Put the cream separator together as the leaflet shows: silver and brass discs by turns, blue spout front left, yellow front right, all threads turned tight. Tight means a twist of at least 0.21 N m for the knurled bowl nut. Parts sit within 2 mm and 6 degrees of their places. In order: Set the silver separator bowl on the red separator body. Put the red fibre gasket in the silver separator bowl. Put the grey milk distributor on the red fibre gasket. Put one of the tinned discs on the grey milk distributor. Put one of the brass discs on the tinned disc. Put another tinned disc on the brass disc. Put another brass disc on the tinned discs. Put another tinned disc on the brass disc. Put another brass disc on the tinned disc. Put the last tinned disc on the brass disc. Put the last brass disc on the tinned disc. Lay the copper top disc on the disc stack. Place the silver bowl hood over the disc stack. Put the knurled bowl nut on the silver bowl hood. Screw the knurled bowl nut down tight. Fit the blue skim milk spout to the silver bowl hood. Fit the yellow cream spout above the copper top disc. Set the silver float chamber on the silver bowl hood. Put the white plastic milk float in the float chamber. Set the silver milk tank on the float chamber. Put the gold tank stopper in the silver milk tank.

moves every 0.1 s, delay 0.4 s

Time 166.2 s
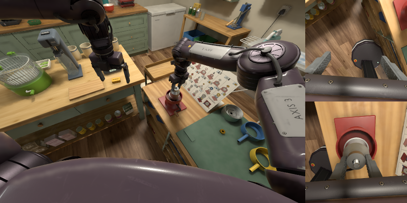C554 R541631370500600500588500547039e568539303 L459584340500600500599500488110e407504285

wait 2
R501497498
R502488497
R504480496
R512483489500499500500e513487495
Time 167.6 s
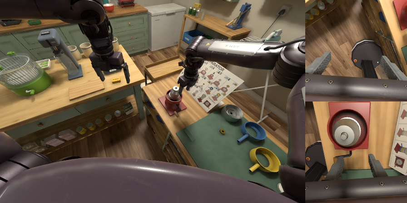C554 R554628360500600500585500553053e586532296 L459584340500600500599500488110e407504285

R537520470500492500500e530516477
R537520469500492500500e528515475
R537519469500492500500e526517473
R537520470500493500500
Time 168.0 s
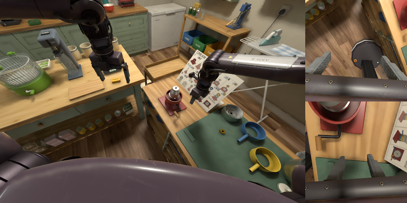C554 R571637346500600500578500563047e604536286 L459584340500600500599500488110e407504286

R537520470500493500500e520515472
R537520470500492500500e519515470
R536519470500492500500e517516469
R536519470500492499500e514514471
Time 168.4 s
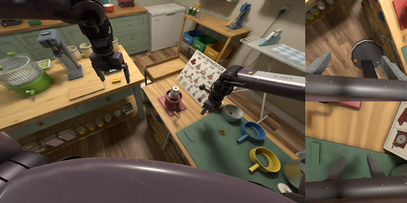C554 R587646333500600500569500572047e617543274 L459584340500600500599500488110e407504286

R535519471500493499500e512513473
R529515476500495500500e507511478
R521511482
R511505491
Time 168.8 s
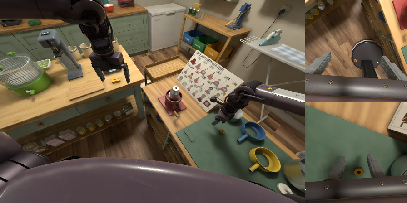C554 R604655320499600500560500580047e626549259 L459584340500600500599500488110e407504286

hold
R499499499
hold
hold
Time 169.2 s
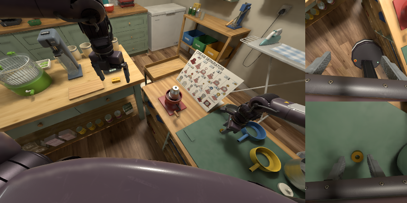C554 R617662310499600500554501584047e630553249 L459583340500600500599500488110e407504286

hold
hold
R498498500
hold
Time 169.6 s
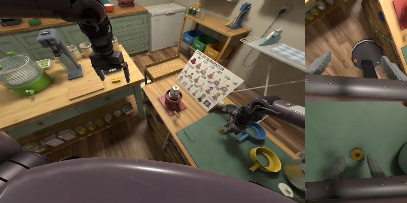C554 R618663309500600500554500584047e630553248 L459583340500600500599500488110e407504286

hold
hold
R500504499
R501509500
R501513500
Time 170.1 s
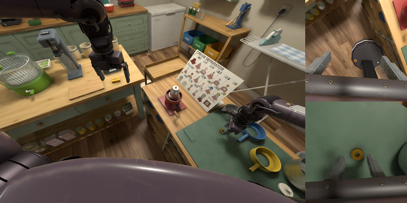C554 R617662310500600500554500584047e630553248 L459583340500600500599500488110e407504286

R500514500
R500511499
R499508499
R499504499
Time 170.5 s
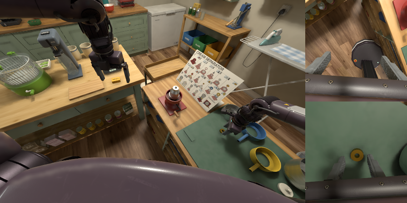C554 R618664310500600500554500584047e630554249 L459583340500600500599500488110e407504286

R499502499
hold
hold
R499499499500500500473
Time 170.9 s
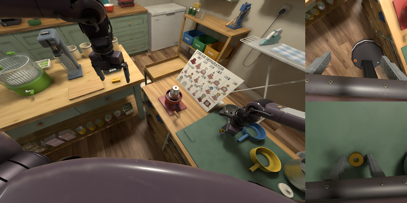C554 R618670310500600499554501584047e629555251 L459583340500600500599500488110e407504286

hold
hold
hold
hold
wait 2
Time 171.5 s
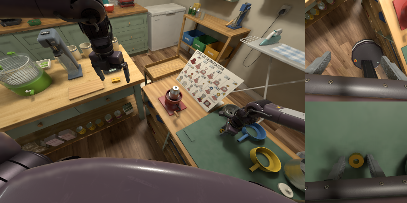C554 R618671310500600500554501584047e629556252 L459583340500600500599500488110e407504286

hold
R496488501
R492479504501499500500
R487479510501494499500
R481483514500489499500
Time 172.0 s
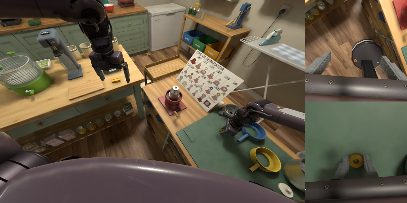C554 R618671310500600500554501584030e629556252 L459583340500600500599500488110e407504286

R479485514499485500500
R481487513499483500500
R482487513500483500500
R481487513501483500500
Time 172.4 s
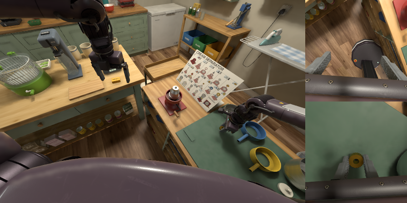C554 R614664313500600501548499588030e629554251 L459583340500600500599500488110e407504286

R481487513500482500500e492493519
R481487512500482500500e491490519
R481487513500483500500e491493518
R482488513500483500500e490494518
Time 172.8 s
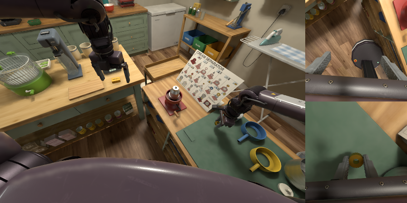C554 R606658319500600500525500597030e627552257 L459583340500600500599500488110e407504286

R482487513500482500500e490495517
R482487513500483500500e489494518
R482488512500483500500
R481487513500482500500
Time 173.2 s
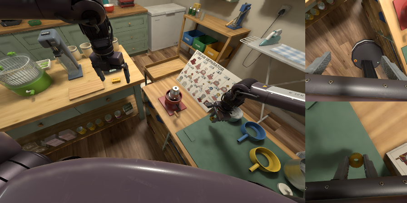C554 R598654325500600500497500600030e624550264 L459584340500600500599500488110e407504286

R481488513500483500500
R481487514501483500500
R482487512500482500500
R482487512500483500500
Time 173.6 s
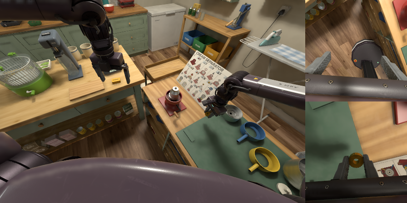C554 R590649332500600499470501596030e620548271 L459585340500600500599500488110e407504286

R482487513500483500500
R482487513500482500500
R482488513500483500500
R481488512500483500500
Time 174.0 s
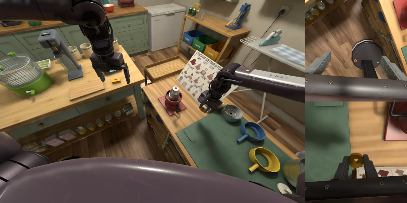C554 R582644338500600499446501584030e615545277 L459585340500600500599500488110e407504286

R482487513501483500500e481491514
R482487513501483500500e480489513
R482487512500482500500e480492513
R482487512500482500500
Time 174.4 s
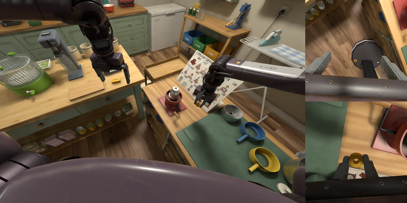C554 R574639344500600499425501567030e608542283 L459585340500600500599500488110e407504286

R483488513500483500500
R482488512500483500500
R482488512500483500500
R482487512500483500500
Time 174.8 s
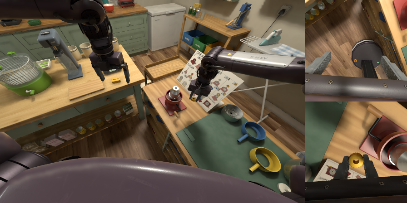C554 R566633350500600500410500544030e601537289 L459584340500600500599500488110e407504286

R482487512501482500500
R483487513501482500500
R483488513500483500500
R482489512500483500500
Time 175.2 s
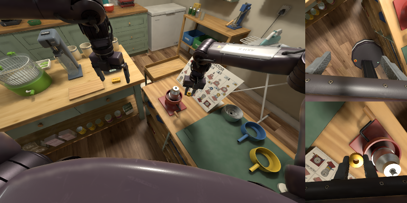C554 R558628356500600499402501519029e592534293 L459584340500600500599500488110e407504285

R483491512500483500500
R483493512500484500500
R483496512501489500500
R484499511501494500500
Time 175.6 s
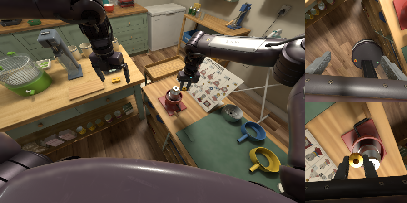C554 R550622363501600500400501491029e582531297 L459584340500600500599500488110e407504285

R491500506500497500500
R498500501
hold
hold
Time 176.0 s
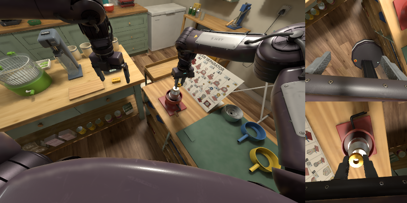C554 R542620369501600500404501471029e571531300 L459584340500600500599500488110e407504285

hold
hold
hold
R502500497
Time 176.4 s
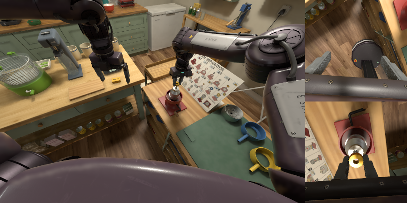C554 R541621370501600500405501470029e567532301 L459584340500600500599500488110e407504285

hold
hold
hold
R501500498
R501502498
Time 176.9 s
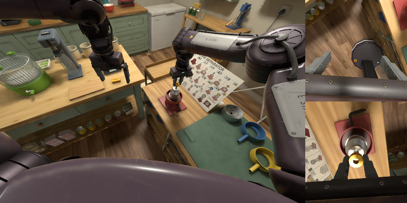C554 R541621370501600500405501470029e568532301 L459584340500600500599500488110e407504285

R501504498
R501504498
R501503498
R501502498
hold
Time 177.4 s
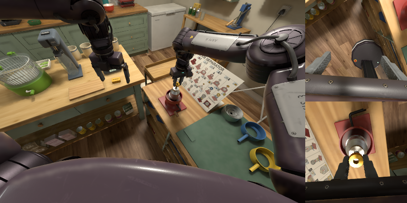C554 R541621370501600500405501470029e568532301 L459584340500600500599500488110e407504285

hold
hold
R501500498
R500501498
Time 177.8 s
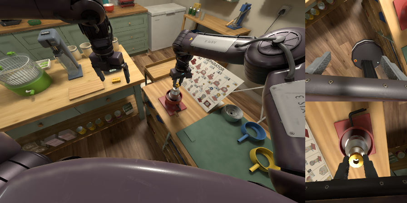C554 R541623370501600500405501470029e568533301 L459584340500600500599500488110e407504285

R500502498
R501502498
R501502498
hold
R501501498
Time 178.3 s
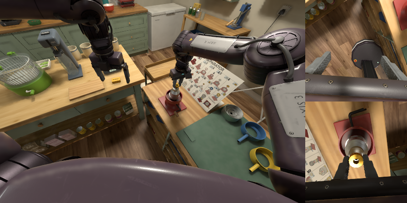C554 R541624370501600500405501470029e568533301 L459584340500600500599500488110e407504285

R501502498
hold
hold
hold
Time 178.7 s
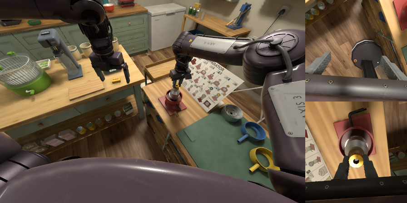C554 R541625370501600500405501470029e568534301 L459584340500600500599500488110e407504285

R501500498
R501501498
R501501498500510500500
R501500498500529500500
R501499498500542500500
R501499498500545500500
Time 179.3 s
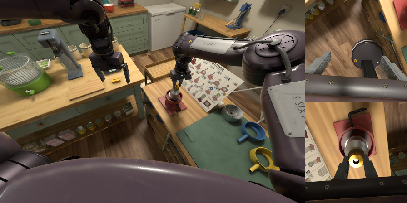C554 R541625370501600500405501470029e568534301 L459584340500600500599500488110e407504285

R501500498500545500500
R501500498501545500500
R501500498501546500500
R501500498500546500500
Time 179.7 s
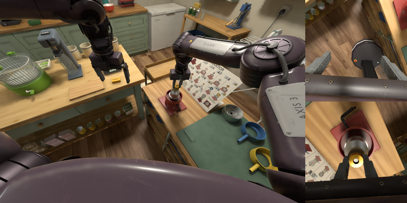C554 R541626370501600500400501507029e568537302 L459584340500600500599500488110e407504285

R500500498500545500500
R500501498500545500500
R501501498500546500500
R501500498501546500500
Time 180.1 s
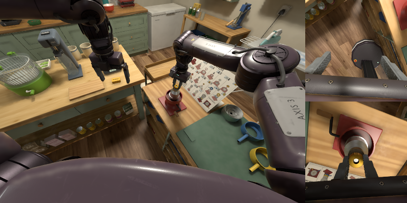C554 R541626370500600500428501570029e569542303 L459584340500600500599500488110e407504285

R501500498501545500500
R501500498500545500500
R501500498500546500500
R500500498500546500500
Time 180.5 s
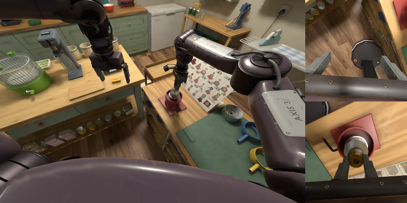C554 R541626370500600499490501600029e569546303 L459584340500600500599500488110e407504286

R501500498500545500500
R501500498501545500500
R501500498501546500500
R501500498500546500500
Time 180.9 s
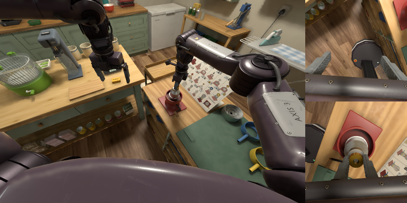C554 R541626370500600499557501582029e570547303 L459584340500600500599500488110e407504286

R501500498500545500500
R501500498500545500500
R501500498500546500500
R501500498500535500500
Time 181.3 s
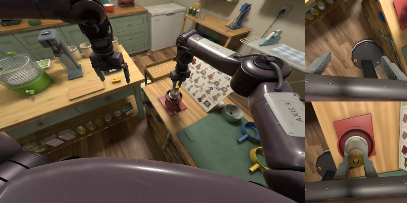C554 R541626370500600500597500526029e571547303 L459584340500600500599500488110e407504286

R501500498501517500500
hold
R501500498500500500500
hold
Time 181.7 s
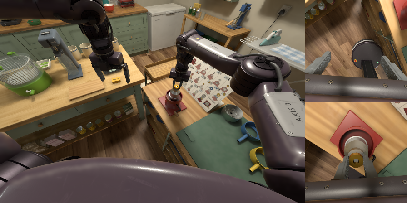C554 R541626370500600500591500458029e571547303 L459584340500600500599500488110e407504286

hold
R501500498500500500510
hold
hold
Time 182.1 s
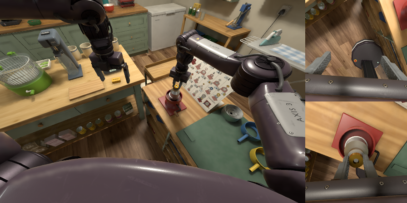C554 R541626370500600500583500445029e571547303 L459584340500600500599500488110e407504286

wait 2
R501500498
R500499498501488500500e496491500
R500499498501467500500e494479499
R501498498500453500500e490478499
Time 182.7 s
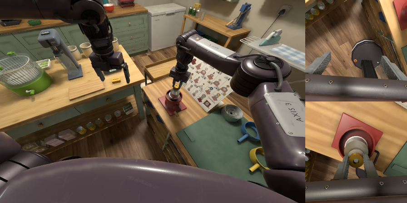C554 R541626370500600500583500445037e571547303 L459584340500600500599500488110e407504286

R501499497500449500500
R501499498500449500500
R502500499500449500500
R501499499500449500500
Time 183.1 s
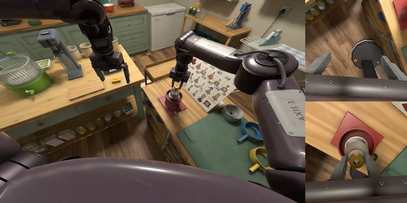C554 R541627370500600501594500466039e571542302 L459584340500600500599500488110e407504285

R501499498500449499500
R501499498501449499500
R501500497500449500500e496500500
R501499497500449500500e498504501
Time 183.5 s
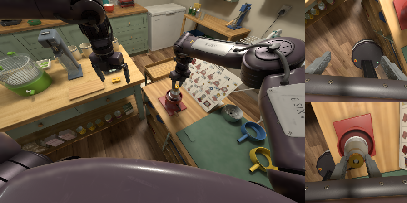C554 R541627370499600500590500543039e569537302 L459584340500600500599500488110e407504285

R501500498500450500500e496505502
R501500499500449500500e495505502
R500500498500449500500e497504501
R500499498500449500500
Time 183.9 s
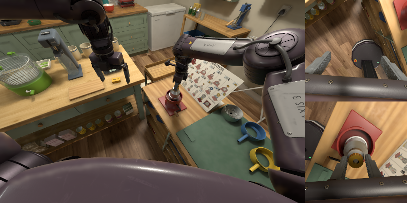C554 R541626370500600500534500594039e568534301 L459584340500600500599500488110e407504285

R501498498500449500500e496502501
R501499498501449500500e498505502
R502500498500449500500e498504501
R501500498500448500500e496503501
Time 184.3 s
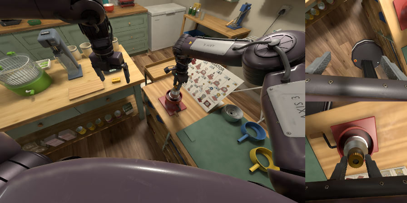C554 R541627370500600500457500590039e568534301 L459584340500600500599500488110e407504285

R500499498500448500500e496503501
R501499498500449500500e496503501
R501499498500449500500e496502501
R501499498500449500500e497503501
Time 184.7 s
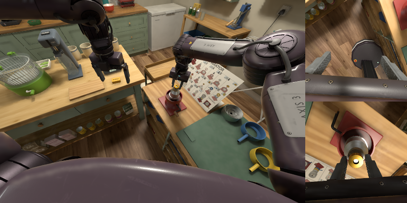C554 R541627370500600500406500534039e568534301 L459584340500600500599500488110e407504286

R501499498500449500500e497504501
R501500498500449500500e497504501
R501500498500449500500e496502501
R501499498500449500500e497503501
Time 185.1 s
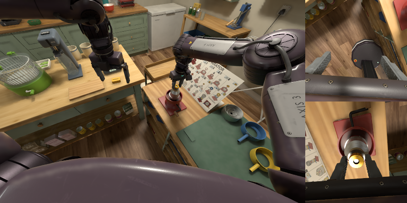C554 R541626370500600500410500457039e568534301 L459584340500600500599500488110e407504285

R500499498500449500500
R501500498500461500500e495501501
R501499499500481500500
hold
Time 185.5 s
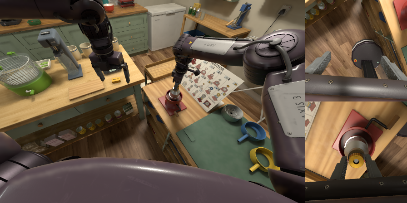C554 R541626370500600500467500406039e568534301 L459584340500600500599500488110e407504285

hold
R501499498500501500482
hold
hold
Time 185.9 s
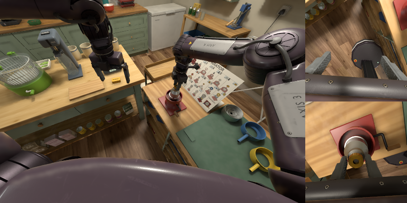C554 R541626370500600500522500402039e568533301 L459584340500600500599500488110e407504285

hold
hold
R501500498
hold
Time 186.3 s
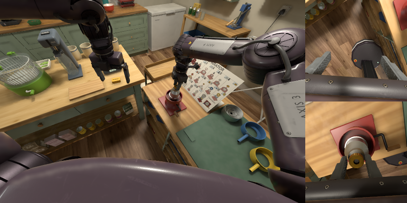C554 R541626370500600500522500402039e567533301 L459584340500600500599500488110e407504285

hold
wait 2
R500500498500522500500
R500500498500544500500
R501500498500551501500
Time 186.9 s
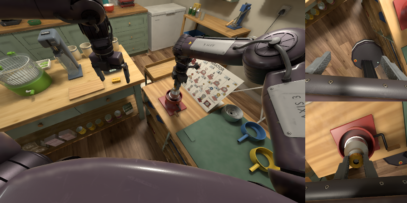C554 R541626370500600500522500402029e567533301 L459584340500600500599500488110e407504286

R501500498500552501500
R500500498500552501500
R500500498500552500500e498506501
R500500498500552500500e495502501
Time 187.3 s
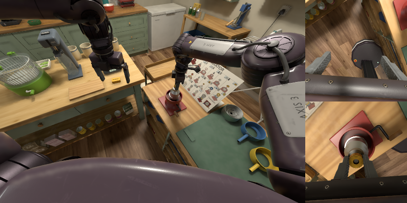C554 R541626370501600500479500402029e568535302 L459584340500600500599500488110e407504285

R500500498500552500500e495502501
R501500498500552501500e497503501
R501500498500552501500e497503501
R500500499500552500500e496504501
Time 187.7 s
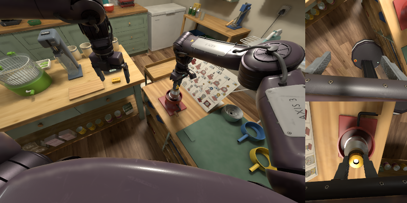C554 R541626370500600500415500447029e569539302 L459584340500600500599500488110e407504285

R500500499500552500500e496504501
R501500498500552500500e497504501
R501500498501552500500e498503501
R501500498501552500500e497501501
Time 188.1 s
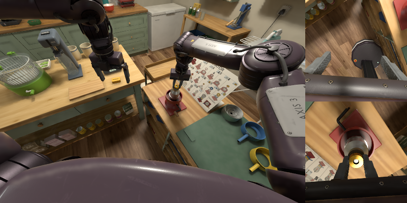C554 R541626370500600500403500524029e569539302 L459584340500600500599500488110e407504286

R501500499500552501500e495501501
R501500499500552501500e495502501
R501500498500552500500e496503501
R501500498500552500500e497504501
